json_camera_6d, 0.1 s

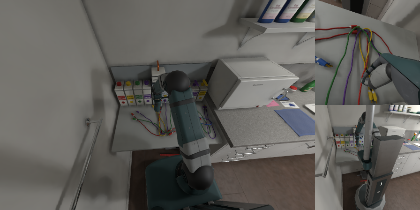R 30 32 936, 32 16 93, -41 91 -2, 0, tips 16 37 123, 17 53 124, 7 44 73. Base. Head -10 49. Camera 1661, 0 -65 -76
{"arm": {"position": [0.030, 0.032, 0.936], "rotation": [0.851, 0.379, -0.363, -0.413, 0.911, -0.016], "gripper": 0.000, "thumb": [0.016, 0.037, 0.123], "index": [0.017, 0.053, 0.124], "middle": [0.007, 0.044, 0.073]}, "base": [0.000, 0.000, 0.000], "head": [-0.169, 0.861]}

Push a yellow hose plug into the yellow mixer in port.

{"arm": {"position": [0.037, 0.054, 0.923], "rotation": [0.918, 0.157, -0.363, -0.263, 0.928, -0.263], "gripper": 0.000, "thumb": [0.015, 0.037, 0.124], "index": [0.016, 0.058, 0.126], "middle": [0.006, 0.044, 0.074]}, "base": [0.000, 0.000, 0.000], "head": [-0.171, 0.861]}
